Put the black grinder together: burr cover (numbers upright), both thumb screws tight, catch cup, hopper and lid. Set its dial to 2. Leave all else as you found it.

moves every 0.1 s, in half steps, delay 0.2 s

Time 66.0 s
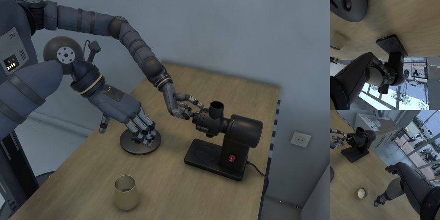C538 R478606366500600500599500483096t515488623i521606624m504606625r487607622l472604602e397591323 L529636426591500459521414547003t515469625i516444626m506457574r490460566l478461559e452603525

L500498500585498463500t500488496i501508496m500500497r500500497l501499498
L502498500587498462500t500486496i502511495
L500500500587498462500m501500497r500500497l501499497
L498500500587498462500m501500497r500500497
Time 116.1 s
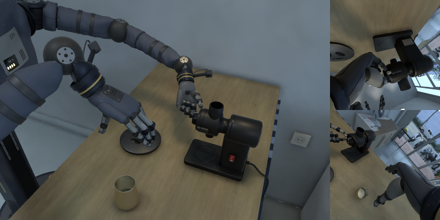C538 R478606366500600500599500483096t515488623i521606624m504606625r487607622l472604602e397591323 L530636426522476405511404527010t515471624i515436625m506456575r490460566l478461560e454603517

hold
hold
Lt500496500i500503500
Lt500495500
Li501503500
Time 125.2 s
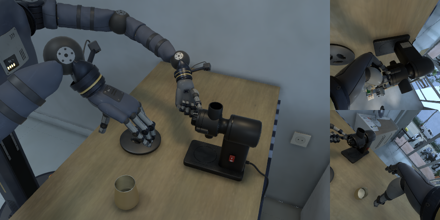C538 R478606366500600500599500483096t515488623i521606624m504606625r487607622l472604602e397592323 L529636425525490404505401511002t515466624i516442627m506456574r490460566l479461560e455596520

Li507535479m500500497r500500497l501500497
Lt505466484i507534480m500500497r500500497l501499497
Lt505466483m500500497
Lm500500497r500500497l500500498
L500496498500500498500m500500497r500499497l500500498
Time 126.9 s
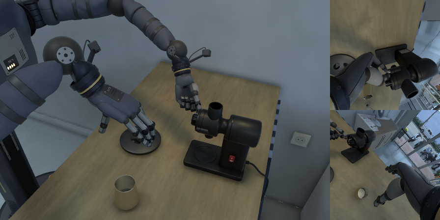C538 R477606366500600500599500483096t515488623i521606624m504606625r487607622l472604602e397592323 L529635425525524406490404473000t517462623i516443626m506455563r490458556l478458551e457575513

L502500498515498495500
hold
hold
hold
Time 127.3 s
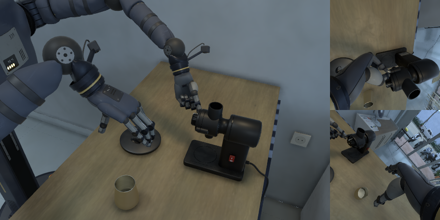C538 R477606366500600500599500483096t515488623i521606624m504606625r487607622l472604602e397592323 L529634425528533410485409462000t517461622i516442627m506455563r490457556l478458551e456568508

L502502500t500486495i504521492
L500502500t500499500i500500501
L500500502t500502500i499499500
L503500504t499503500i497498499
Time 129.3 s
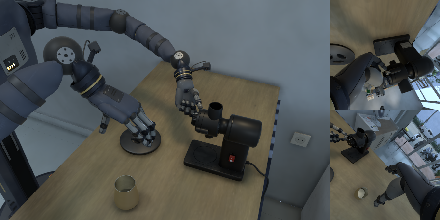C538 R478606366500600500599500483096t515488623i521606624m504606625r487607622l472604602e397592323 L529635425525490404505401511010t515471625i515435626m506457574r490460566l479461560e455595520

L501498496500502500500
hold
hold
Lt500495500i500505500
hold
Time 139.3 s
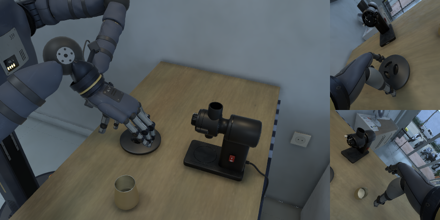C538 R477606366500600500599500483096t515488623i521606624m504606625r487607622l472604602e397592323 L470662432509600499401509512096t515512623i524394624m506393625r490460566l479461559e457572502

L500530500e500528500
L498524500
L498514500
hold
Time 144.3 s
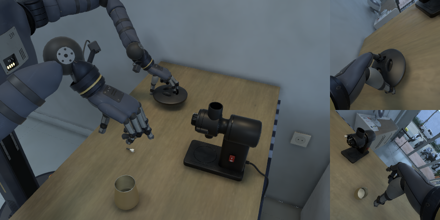C538 R478606366500600500599500483073t515488623i516605624m505548592r489544594l477551599e397591323 L500665496508600499401508507088t515507625i523404625m507403625r490458556l478458551e436581561

Rm500500498r501500498
R502506514511510504500t500508501i500492501m500500499r500500498l501501497
R506516535533526512500t500512501i500489501
R511524551546538518500t500513501i500488501
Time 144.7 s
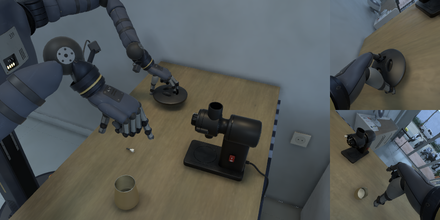C538 R478606366500600500599500483072t515488623i515606624m506544575r490540568l478538561e397591323 L500665496508600499401508507088t515507624i524405625m506403625r490458556l478458551e436581561

R512528555548544520500t500511497i500487491
R511530553545546523500t500511491i500486486
R509530549543548525500t501513483i501488484
R508528545541550525500i501490490
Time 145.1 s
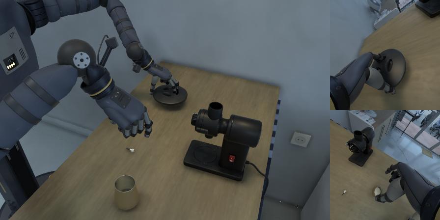C538 R479610377492595530590519462049t515503624i515589624m506544574r490540566l479539560e403595327 L500665497508600499401508507088t515507624i524405625m506403625r490458556l478458551e436581561

R508530543537550528500t500511491i501490496
R507530541535550528500t500510497
R507530537532552531500t501510499i501495500
R506528533528554532500t500502499i500498499
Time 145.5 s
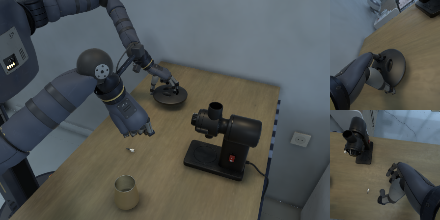C538 R481616388492579560565550443026t516517608i517573608m506544574r490540566l479539560e408601332 L500665496508600499401508507088t515507624i524405625m506403625r490458556l478458551e436581561

R506530532526554532500t500505497i501491496m500500498r500500498l500500498
R505530530524554534500t500499500i500498500m500500501r501500500l500500499
R505532528522554535500t501502501m500500501r500500501l500499500
R504532524520556535500t501504500i501496500m500500499r500501500l501500500
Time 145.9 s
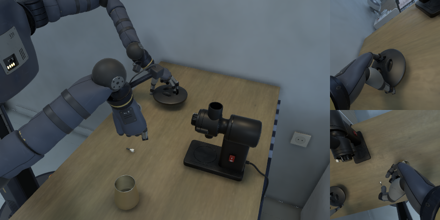C538 R483622396503563578526574438015t517525606i517567606m506544574r490540566l479539559e411606337 L500665496508600499401508507088t515507624i524405625m506403625r490458556l478458551e436581561

R504532522518556535500t501514495i502487494m500500497r500500497l500500498
R502532520515554538500t499500500i500501501m500500501r500500501l500500501
R501534518513554538500t500496502m500500502r500500501l500500501
R499534516511556539500t500493503
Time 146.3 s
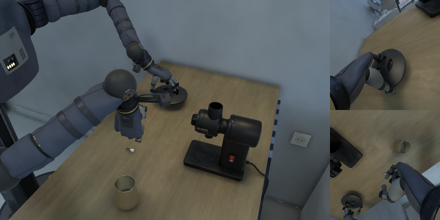C538 R485629402522553582481584450005t518531605i519560605m506544572r490541565l479539558e413611342 L500665496508600499401508507088t515507624i524405625m506403625r490458556l478458551e436581561

R499532514509556539500e506510509
R496532513507554539500t500499500e505506507 Lt500479503i501512501m498509501
R495532509507554539500
R494534511505556542500 L500498500
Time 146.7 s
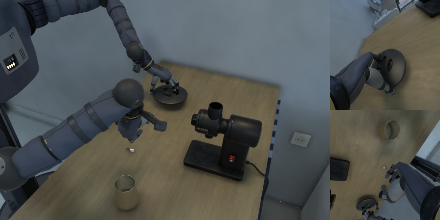C538 R485636406538556574440576474012t517528607i518566608m506543574r490540566l479539559e415614346 L500665496508600499401508507088t515507624i524405625m506403625r490458556l478458551e435582561

R494534511503556542500
R494532509501554542500
R491532508501554542500
R489530508499554541500
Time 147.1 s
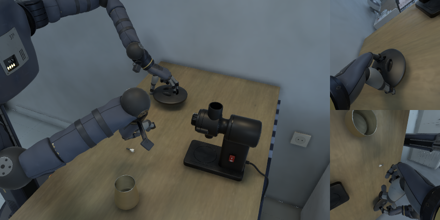C538 R485644407547567558416553507012t517528606i518566608m506543574r490540566l479539559e416617349 L500665497508600499401508507089t514507624i524405625m506403626r490458556l478458551e435582561

R489528508497554541500
R489528508498552543500
R489528508498552543500
R491526508496554543500
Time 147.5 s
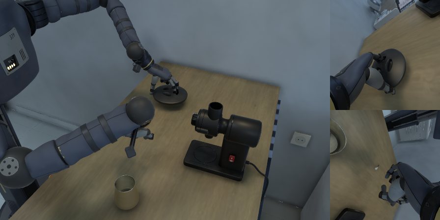C538 R483651408543582538413526543012t517528606i518566608m506544574r490540566l479539559e416620352 L500665497508600499401508507089t514507624i524405625m506403626r490458556l478458551e435582561

R492524510496554543500
R492522510496552543500
R492522510494552544500
R494522509494552544500
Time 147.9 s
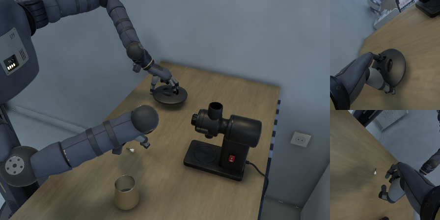C538 R480657410526594522433501574012t517528606i518566608m506544574r490540566l479539559e416623355 L500665497508600499401508507089t514507624i524405625m506403626r490458556l478458551e435582561

R494520511494552544500
R496518511494552544500e501514516
R500516510493552542500
R502516512491552542500 Lt502479503
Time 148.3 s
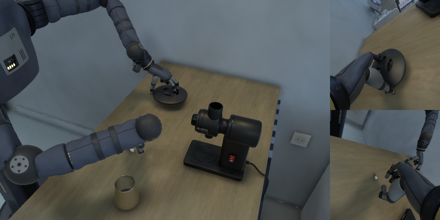C538 R477662412499599512468488594012t517528606i518566608m506544574r490540566l479539559e417624357 L500665497508600499401508507089t514507624i524405625m506403626r490458556l478458551e435582561

R504518513492552544500
R506520513494552544500
R506522511494552544500
R506516509496542533500
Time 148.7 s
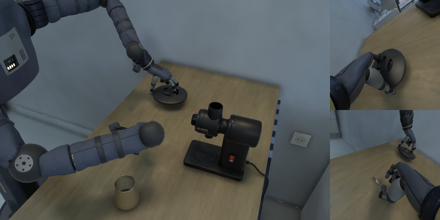C538 R477666414471595512511491599012t517528606i518566608m506544574r490540566l479539559e417626361 L500665497508600499401508507089t515507624i524405625m506403626r490458556l478458551e435582561

R503508506497520515500
hold
R500498500
hold
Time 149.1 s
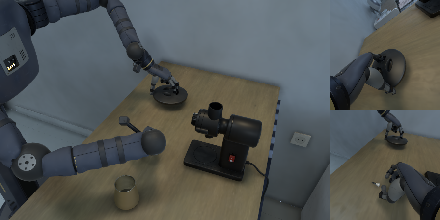C538 R477669416454586520539500592012t517528606i518566608m506544574r490540566l479539559e417628362 L500665497508600499401508507089t515507624i524405625m506403626r490458556l478458551e435582561

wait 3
Lt500479503
hold
hold
R485524505502502500500
R471546509
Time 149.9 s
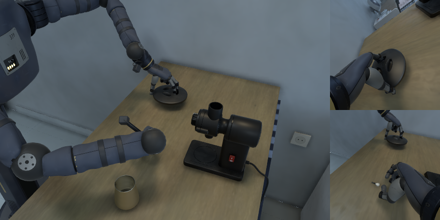C538 R477669416454587519539500592012t517528606i518566608m506544574r490540566l479539559e417627362 L500665497508600499401508507089t515507624i524405625m506403626r490458556l478458551e435582561

R473546507
R483528505
R491518504
R494512503
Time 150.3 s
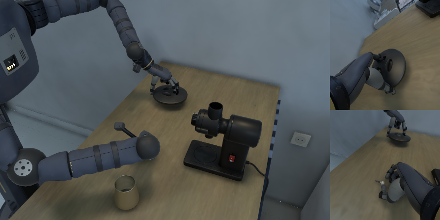C538 R473676418454587520540499592012t517528606i518566608m506544574r490540566l479539559e414632361 L500665497508600499401508507088t515507624i524405625m506403626r490458556l478458551e435582561

R496506503
Ri499501500
R498506500
hold
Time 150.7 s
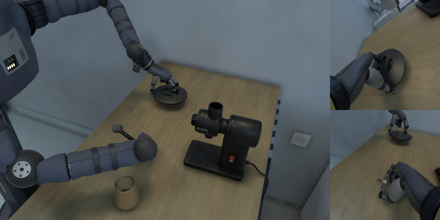C538 R472678418455587521540499592012t518528606i518566608m506544574r490540566l479539559e412633361 L500665497508600499401508507088t515507624i524405625m506403626r490458556l478458551e435582561

Rt499504501i500496501
Rt500504501
Ri501495500
Rt500503500i501495500
Ri500495500
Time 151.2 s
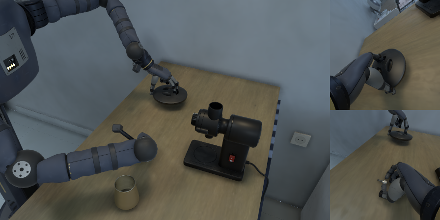C538 R472678419455587521540499592008t518530606i518563608m506543574r490540566l479539559e412633361 L500665497508600499401508507088t515507624i524405625m506403626r490458556l478458551e435582561

Rt499502500i500495500 Lt499480503i502512501m497509500
Rt499503500i500495500
Rt499503500i501495500
Rt499499500i500499500
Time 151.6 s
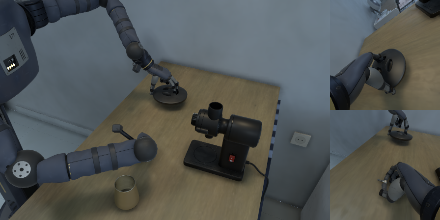C538 R472678419455587521540499592003t518533606i518558608m506543574r490540566l479539559e412633361 L500665497508600499401508507089t514508624i524405625m506403626r490458556l478458551e435582561

Rt499501499i500498499m500500498r500500499l500500499
Rt499502498i500498498m500500497r500500497l500500497
Rt500504499i501497499m500500497l501500497
Rm500500497r500500497
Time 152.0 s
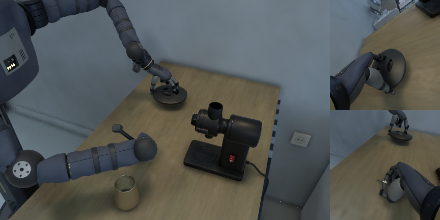C538 R472678419455587521540499592001t518533606i519556607m506544573r490540565l479539559e412633361 L500665497508600499401508507089t514508624i524405625m506403626r490458556l478458551e435582561

Rm500500497r500500497l501501498
Lt502479503
Ri500496498m500500497r500500497l500500498
R498498498t500506497i501493496m500500497l500500498
R498492498t500508497i501492496m500500497r500501497l500500498
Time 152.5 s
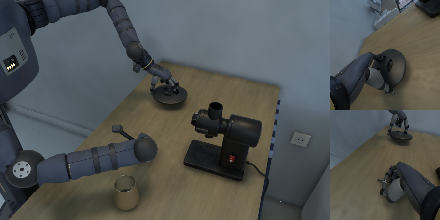C538 R472678419455587521540499592000t519535605i519556607m506544569r490540561l479540555e412633361 L500665497508600499401508507089t514508624i524405625m506403626r490458556l478458551e435582561

R500486498t500507497m500500497l500501498
R502480500t500504498i501495498m500500497
R500472500t500503499i501496498m500501498r499501499l500501499
R500468500l500501499
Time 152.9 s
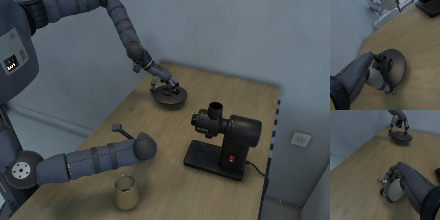C538 R472677418454587520540499592000t518535606i519556607m507544565r491541558l479540553e412633361 L500665497508600499401508507089t515508624i524405625m506403626r490458556l478458551e435582561

R500478500r499501499
Rr500501499
hold
hold
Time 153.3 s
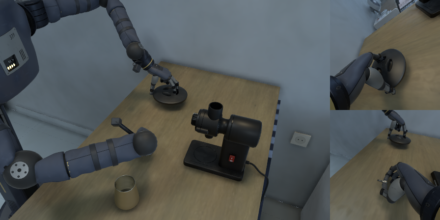C538 R472672418455587520540499592001t518535606i519556608m507545563r490542557l478541551e413631359 L500665497508600499401508507089t515508624i524405625m506403626r490458556l478458551e435582561

R502464500497494496500
R506430501494488491500
R512436500491482483500t501504498e522472500
R512466500486478480500t501505498i501495498
